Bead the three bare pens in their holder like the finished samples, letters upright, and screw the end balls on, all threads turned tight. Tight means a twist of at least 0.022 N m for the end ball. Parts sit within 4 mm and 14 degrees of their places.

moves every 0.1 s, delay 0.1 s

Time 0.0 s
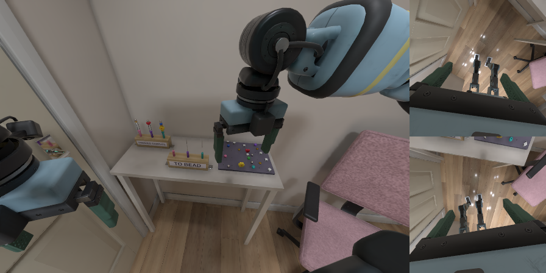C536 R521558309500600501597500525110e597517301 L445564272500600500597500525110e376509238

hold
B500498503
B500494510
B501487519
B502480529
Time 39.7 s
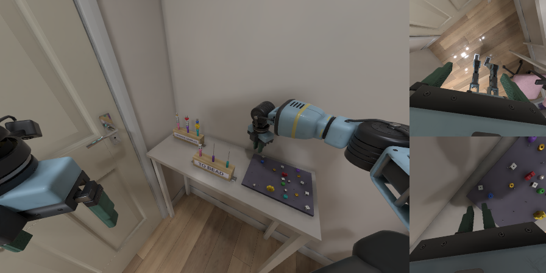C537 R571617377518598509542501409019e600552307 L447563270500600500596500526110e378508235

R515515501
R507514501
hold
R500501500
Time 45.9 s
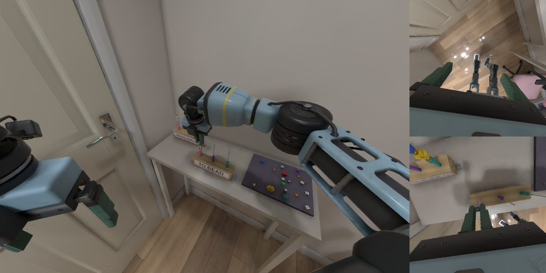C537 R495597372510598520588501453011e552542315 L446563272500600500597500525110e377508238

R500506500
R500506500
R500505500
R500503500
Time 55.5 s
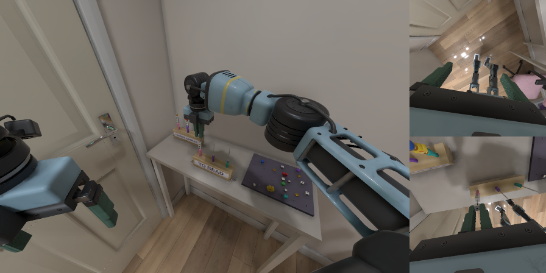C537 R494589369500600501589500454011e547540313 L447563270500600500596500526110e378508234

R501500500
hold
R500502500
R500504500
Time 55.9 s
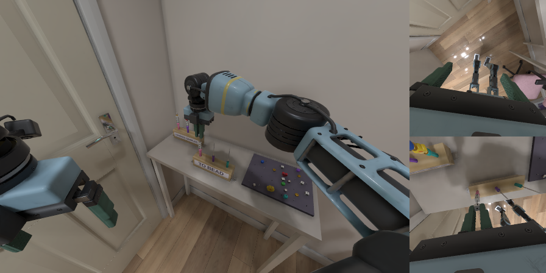C537 R494589369500600501589500454011e548540313 L447563270500600500596500526110e378508235

R500505500
R500505500
R500506500
R500506500
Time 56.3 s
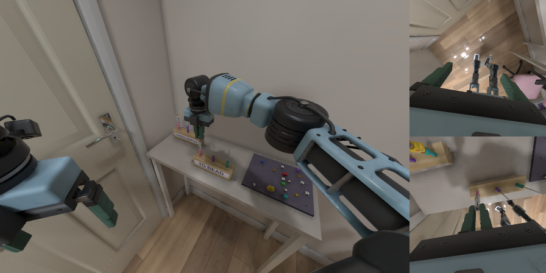C537 R494591369500600501589500454011e548541313 L447563270500600500596500526110e378508235

R500506500
R500506500
R500506500
R500505500
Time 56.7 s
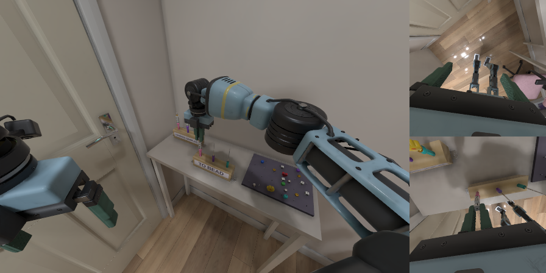C537 R494594369500600501589500454011e548542314 L447563270500600500596500526110e378508235

R500505500
R500506500
R500506500
R500505500
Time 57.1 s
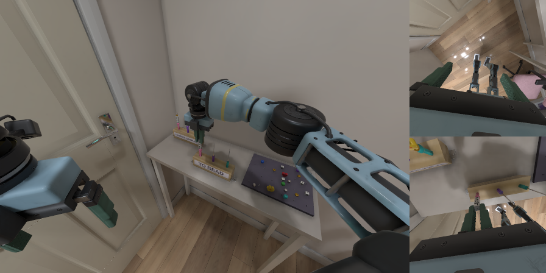C537 R494596369500600501589500454011e548544314 L447563270500600500596500526110e378508235

R500504500
hold
hold
R500501500500500500511
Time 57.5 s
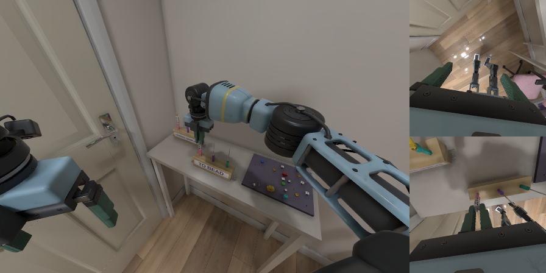C537 R494597369500600501589500454011e548544314 L447563270500600500596500526110e378508235

hold
hold
hold
R500498500
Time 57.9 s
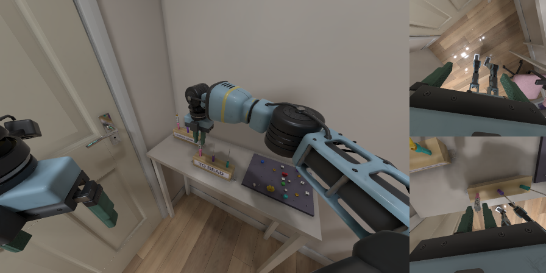C537 R494597369500600501589500454022e548544314 L447563270500600500596500526110e378508235

R500489500
R500479500
R501469499
R503462499
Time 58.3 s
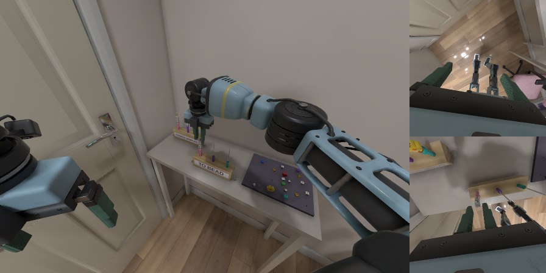C537 R494589368500600501589500454022e548540313 L447563270500600500596500526110e378508234

R508461497
R515465493
R526476489e535484502
R535488485
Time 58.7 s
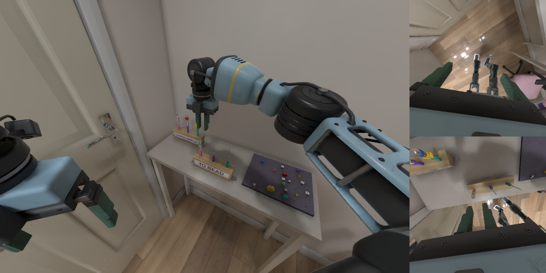C537 R501575366500600501589500454022e557532313 L447563270500600500596500526110e379508235

R543505482
R546516480500501500500
R547523480
R546524480499501500500
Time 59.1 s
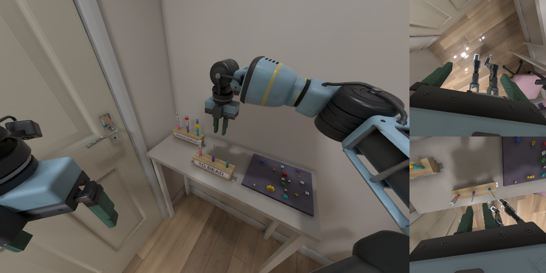C537 R520580358500600502588501453022e582535312 L447563270500600500596500526110e378508235

R546526479
R546525479
R546525480
R546525480
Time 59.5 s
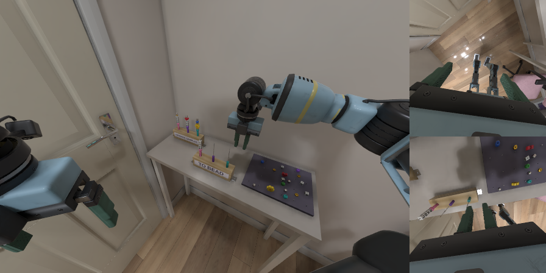C537 R540591349500600501588501453022e603541305 L447563270500600500596500526110e378508235

R546525480e542509474
R546524480500501500500e540508471
R545524480e536509470
R545524480
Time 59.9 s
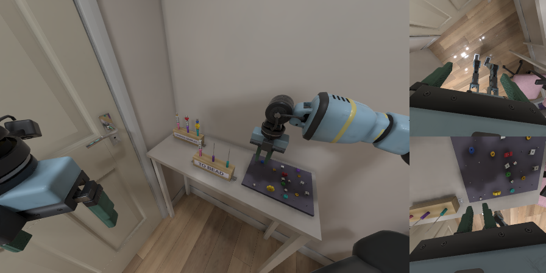C537 R560602340500600502588501452022e621545293 L447563270500600500596500526110e378508234

R546525480
R546525480499501500500
R546525480
R543524481
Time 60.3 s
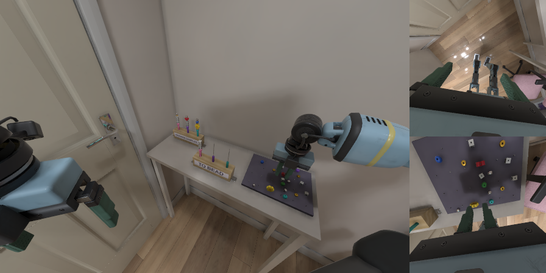C537 R580612333500600501587501450022e633549278 L446563273500600500597500525110e377508239

R537521484
R529518487
R518517492
R509516496
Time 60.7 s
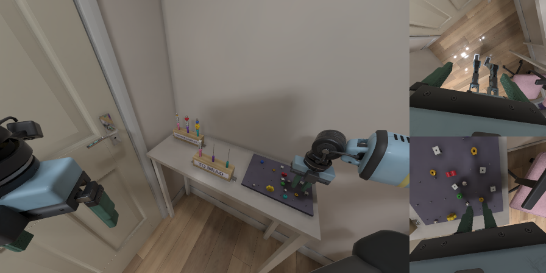C537 R592621327500600501587500450022e639550267 L446563273500600500597500525110e377508239

R503510499
hold
hold
hold
R500507501
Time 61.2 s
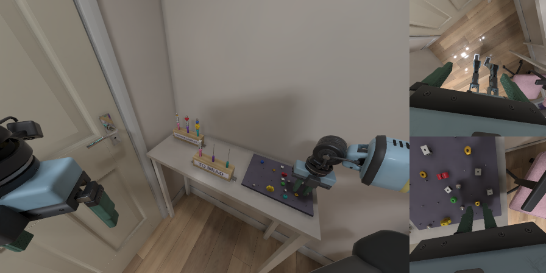C537 R593624326500600501587500450022e639550267 L446563273500600500597500525110e377508239

R500514501
R500517500
R500515500500501500500
R500509500
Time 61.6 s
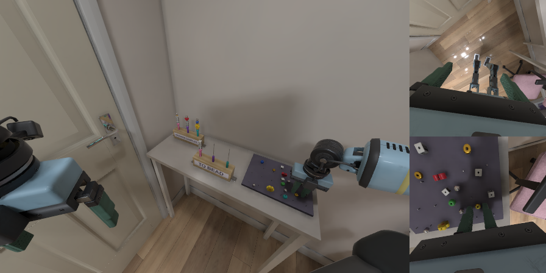C537 R593629327500600501587500450022e638551269 L446563273500600500597500525110e377508239

hold
hold
hold
R500499500500500500494
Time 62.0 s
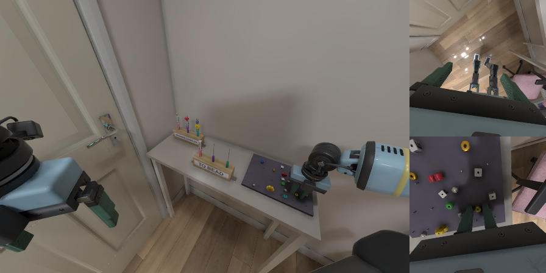C537 R593631327500600501586500450022e638551269 L446563273500600500597500525110e377508239

hold
R500500500500500500494
hold
R500501500500500500496
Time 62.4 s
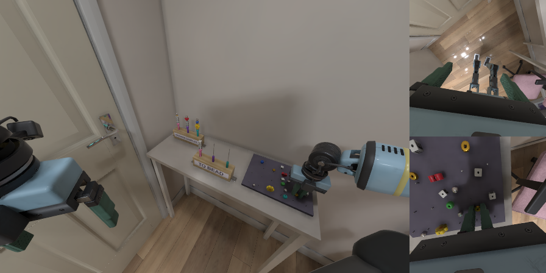C537 R593630327500600501586500450012e638551269 L446563273500600500597500525110e377508239

hold
R500495500500500500496
R499485500
R493475503
R484469508
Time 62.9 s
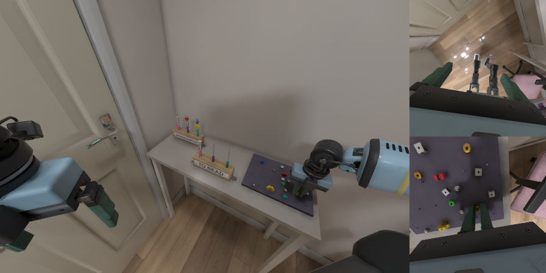C537 R592625327500600501586500449012e638551268 L446563273500600500597500525110e377508239

R472469513500499500500
R461472518e482495532
R454474521e476491539
R453474521e472491539
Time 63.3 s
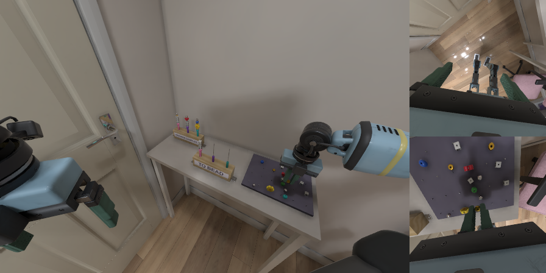C537 R577612335500600501587501450012e631548281 L446563273500600500597500525110e377508239

R454474521500499500500
R454474521
R454476521
R453474522
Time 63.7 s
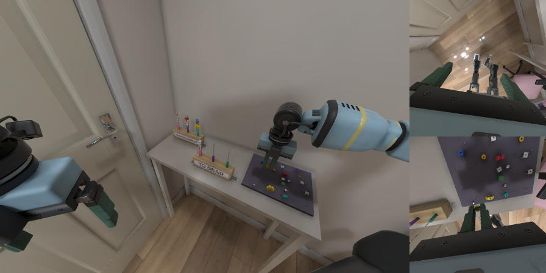C537 R557601344500600501587500451012e617544296 L446563273500600500597500525110e377508239

R453474521
R454475521501499500500
R454475521e454485524
R453474521e453484520
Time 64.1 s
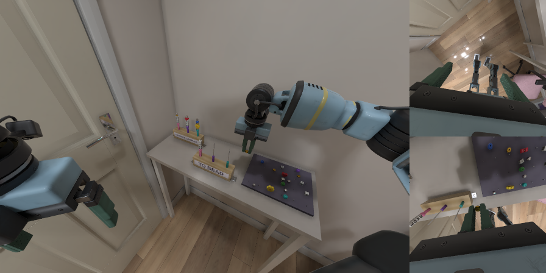C537 R534588354500600501587500451012e599539308 L446563272500600500597500525110e377508239

R454474521500499500500e450485517
R453474521
R453475521
R453477522
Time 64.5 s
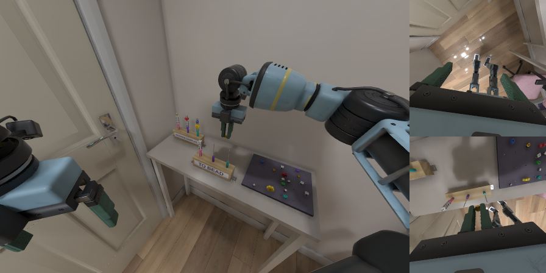C537 R517578362500600501588500452012e576533314 L446563273500600500597500525110e377508239

R454484522
R457498520501499500500
R466515516
R478531511501500500504
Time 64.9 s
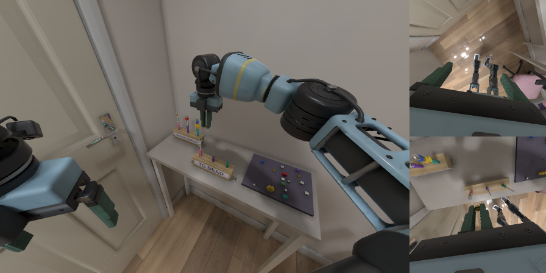C537 R499576370500600501588500453012e550533314 L446563273500600500597500525110e377508239

R489536507
R496530503
R500518501
hold
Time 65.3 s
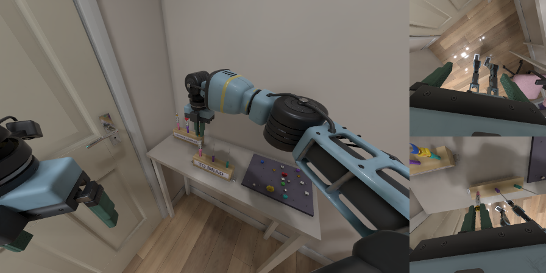C537 R495589372500600501588500453012e547539314 L446563272500600500597500525110e377508238

hold
R500500500
hold
R500501500
R500503500
R500505500
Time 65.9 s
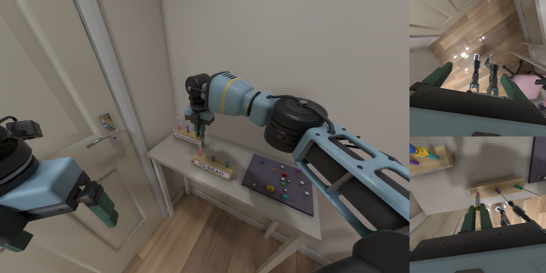C537 R496589372500600501588500453012e547540314 L446563273500600500597500525110e377508239

R500505501
R500505501
R500505500
R500506499
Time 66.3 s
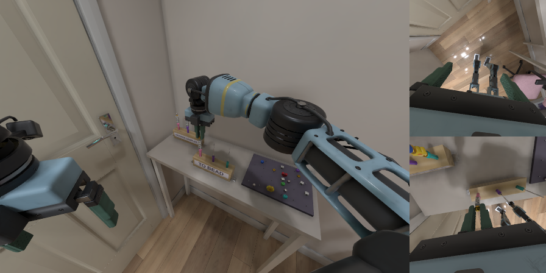C537 R496592372500600501588500453012e547541315 L446563273500600500597500525110e377508239

R500505500
R500500500
hold
hold
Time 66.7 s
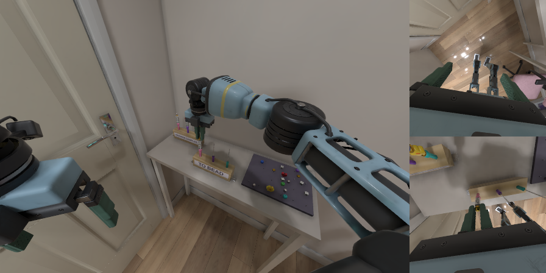C537 R495592372500600501588500453012e547541315 L446563273500600500597500525110e377508239

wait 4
R500503500
R500505500
R500500500
hold
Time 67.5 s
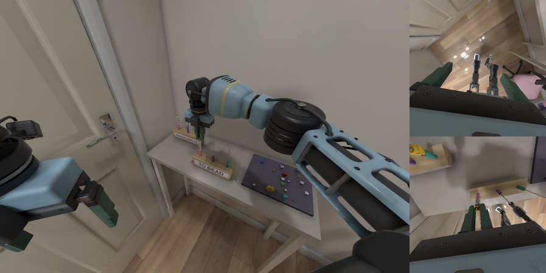C537 R496592372500600502588500453012e547541315 L446563272500600500597500525110e377508239

hold
hold
hold
hold
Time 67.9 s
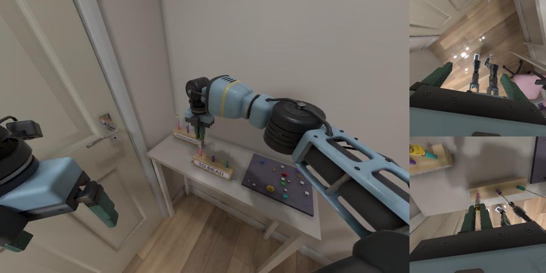C537 R496592372500600501588500453012e547541315 L446563273500600500597500525110e377508239

hold
R500502500
R500505500
R500500500
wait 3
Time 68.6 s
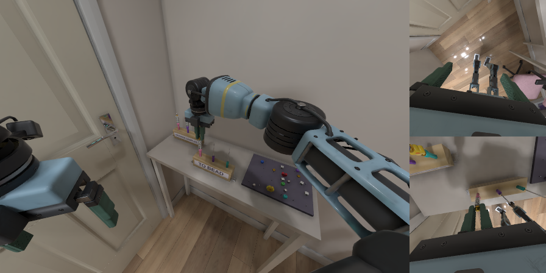C537 R495592372500600501588500453012e547541315 L446563273500600500597500525110e377508239

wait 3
R501502500
R501504500
R500500500
hold
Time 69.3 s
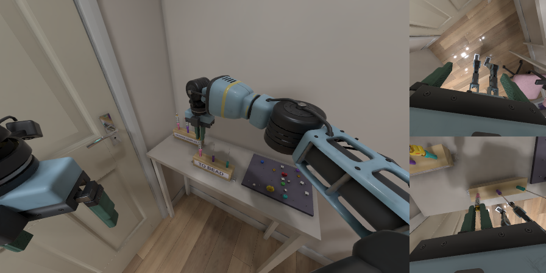C537 R496592372500600502588500453012e547541315 L446563272500600500597500525110e377508239

hold
hold
hold
hold
R500500500500500500509
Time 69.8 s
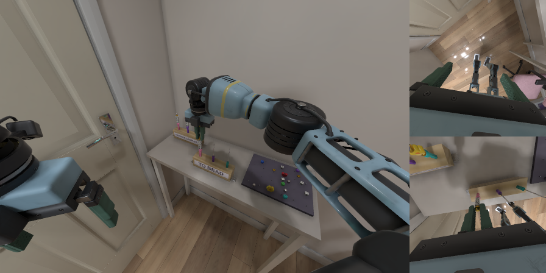C537 R496592372500600501588500453012e547541315 L446563273500600500597500525110e377508239

hold
hold
R500501501
R500503501
R500504500
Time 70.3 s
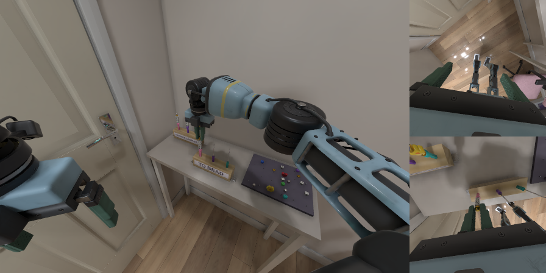C537 R496592372500600501588500453012e547541315 L446563273500600500597500525110e377508239

R500505500
R500504500
R500503500
R500503500
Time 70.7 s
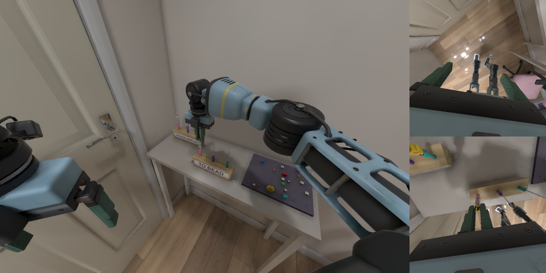C537 R496594372500600501588500453012e547542315 L446563272500600500597500525110e377508238

hold
hold
R500502500500500500510
R500502500500500500509
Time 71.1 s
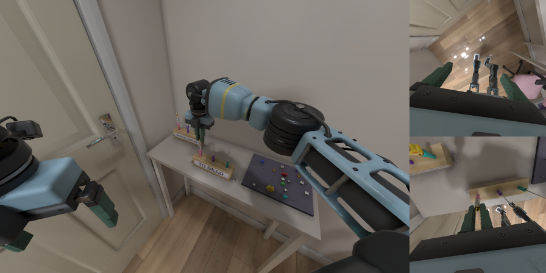C537 R496594373500600502588500453012e547542315 L446563273500600500597500525110e377508239

hold
hold
R500499500
R500492500
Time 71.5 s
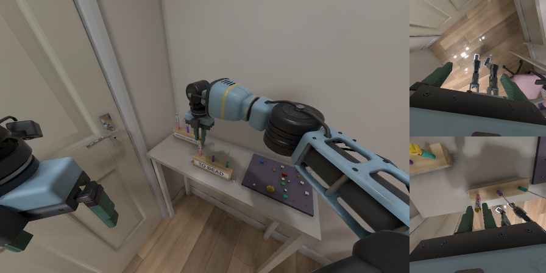C537 R496595372500600501588500453021e547542315 L446563273500600500597500525110e377508238

R500482500
R503472499
R507465498
R516469496500503500500
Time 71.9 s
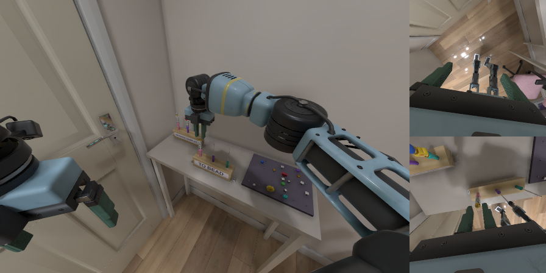C537 R497586372500600502588500453021e548537314 L446563273500600500597500525110e377508238

R524480492499507500500
R534495490499516500500
R539507489500526500500
R544517487500530500500
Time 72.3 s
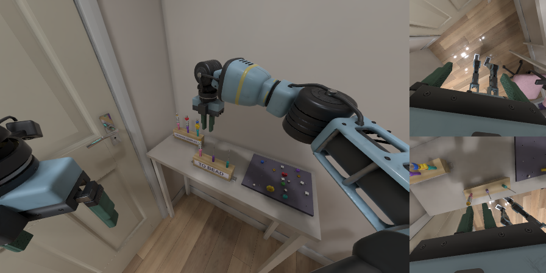C537 R508579369500600501579501438021e566535315 L446563273500600500597500525110e377508239

R547522486499528500500
R549524485499526500500
R549523485499526500500
R548523485499526500500
